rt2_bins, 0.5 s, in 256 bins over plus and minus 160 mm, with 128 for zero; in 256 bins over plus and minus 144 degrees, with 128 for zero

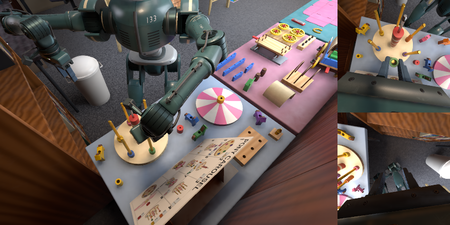R 321 -277 248, 0 0 -100, -42 -91 0, 49. L 544 85 228, -32 -30 -90, -68 73 0, 23. Base. Camera 813 203 750, -55 -7 -83, -8 100 -3

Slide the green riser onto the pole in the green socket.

0 128 128 128 128 128 128 141 129 128 107 128 128 128 255 128 128 128
